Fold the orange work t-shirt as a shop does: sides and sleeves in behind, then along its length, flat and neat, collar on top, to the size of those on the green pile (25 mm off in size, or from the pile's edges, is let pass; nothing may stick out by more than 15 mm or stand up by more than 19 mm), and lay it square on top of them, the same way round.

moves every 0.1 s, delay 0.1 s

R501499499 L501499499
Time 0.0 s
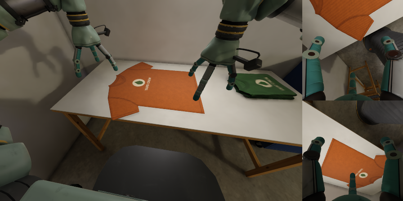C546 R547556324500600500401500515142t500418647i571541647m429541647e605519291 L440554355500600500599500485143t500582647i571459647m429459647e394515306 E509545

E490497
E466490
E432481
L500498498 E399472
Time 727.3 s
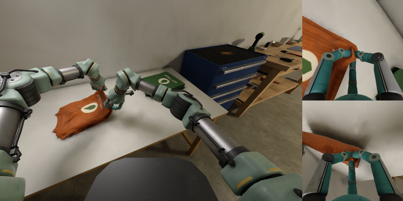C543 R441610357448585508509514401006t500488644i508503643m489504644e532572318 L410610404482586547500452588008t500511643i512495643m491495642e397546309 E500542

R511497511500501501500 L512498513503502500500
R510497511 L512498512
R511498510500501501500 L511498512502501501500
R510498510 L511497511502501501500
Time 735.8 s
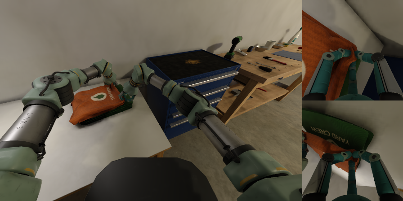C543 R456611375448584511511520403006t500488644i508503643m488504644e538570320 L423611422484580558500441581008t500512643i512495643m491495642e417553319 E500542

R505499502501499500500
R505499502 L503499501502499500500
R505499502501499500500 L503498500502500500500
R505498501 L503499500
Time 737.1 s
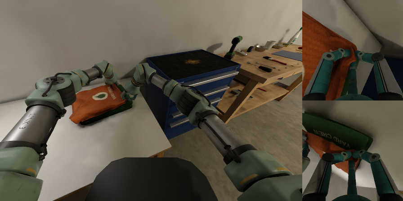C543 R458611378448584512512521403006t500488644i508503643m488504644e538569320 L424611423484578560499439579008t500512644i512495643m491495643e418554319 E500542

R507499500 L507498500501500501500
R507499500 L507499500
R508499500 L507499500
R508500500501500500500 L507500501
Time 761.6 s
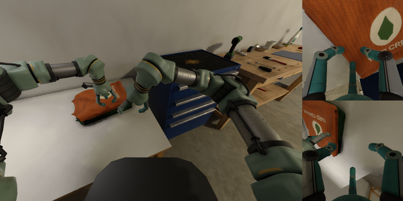C543 R474586334458588524523536409089t500447647i545526646m454526647e566555322 L432607367494599513449486585047t500531647i527484647m473485647e391538304 E500542

L505512501
L504514501
L503515500
L502514500
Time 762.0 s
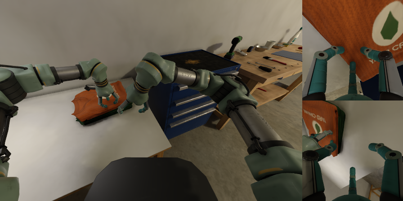C543 R474586334458588524523536410089t500447647i545526646m454526647e566555322 L433612368494599513449486585047t500531647i527484647m473485647e392540306 E500542

L502512499
L502508499
hold
Li499500500
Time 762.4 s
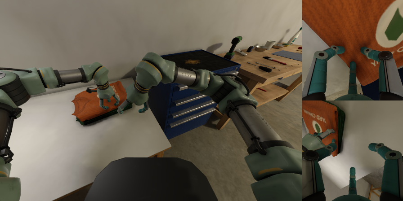C543 R474586334458588524523536410089t500447647i545526646m454526647e566555322 L434615368494599513449486585046t500531647i528485646m474485646e393543307 E500542

hold
Li499499501
Lm499498501
Li498498501
hold
Lm498498501
L500502499
L500498499
L500494499
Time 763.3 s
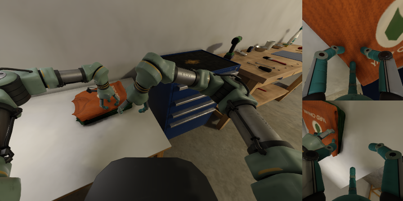C543 R474586335458588524523536410089t500447647i545526646m454526647e566555322 L434615368494599513449486585046t500531647i527485647m474485646e393543307 E500542

L500490499
L500487499
L500485499
L500484499
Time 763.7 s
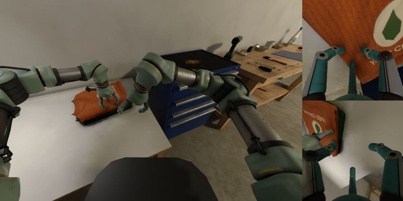C543 R474586334458588524523536409089t500447647i545526646m454526647e566555322 L433613368494599513449486585047t500531647i526483647m473484647e393542306 E500542

L500484499i501501500m501501500
L500485500
L500485500
L500486500
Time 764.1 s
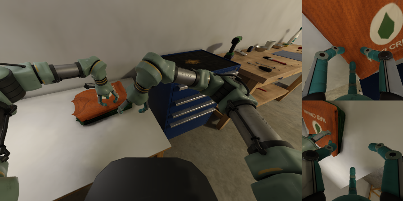C543 R474586334458588524523536410089t500447647i545526646m454526647e566555322 L433608368494599513449486585046t500531647i527484647m473484647e393539306 E500542

L500489499
hold
hold
hold
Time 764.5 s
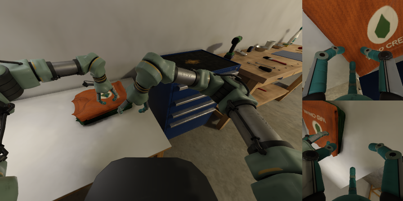C543 R474586334458588524523536409089t500447647i545526646m454526647e566555322 L433605368494599513449486585046t500531647i527484647m473484647e393537305 E500542

L495497503
L488495507501500501500
L482494511502500501500
L478494513503500501500
L475494514503500501500
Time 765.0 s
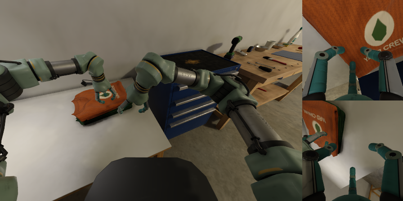C543 R474586334458588524523536409089t500447647i545526646m454526647e566555322 L430605370494599514449485585046t500531647i527484647m473484647e392537305 E500542

L473495515503500502500
L472495517503500502500
L471496518503500502500
L471498518503500502500
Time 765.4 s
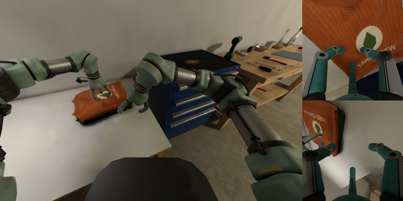C543 R474586334458588524523536410089t500447647i545526646m454526647e566555322 L421603376493598517449482584046t500531647i527484647m473484647e391537304 E500542

L471499518504500502500
L471501517504499502500
L472502517504499502500
L474503516503500502500
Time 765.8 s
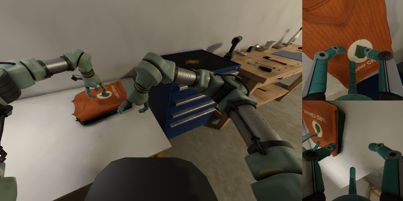C543 R474586334458588524523536409089t500447647i545526646m454526647e566555322 L411603382491597520449478583046t500531647i527484647m473484647e391539304 E500542

L476504515503500502500
L478504514503500501500
L481505512503500501500
L488505508
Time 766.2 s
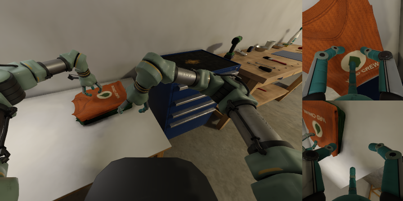C543 R475586334458588524523536409089t500447647i545526646m454526647e566555322 L402605388489597523449474582046t500531647i527484647m473484647e392541305 E500542

L494507503
L499508500
L500508499
L500508499
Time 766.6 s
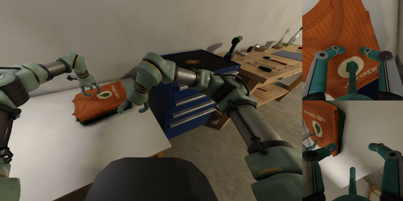C543 R475586334458588524523536409089t500447647i545526646m454526647e566555322 L399608390489596525450473582046t500531647i527484647m473484647e392544306 E500542

L500508499
L501508499
L501508499
L501508499
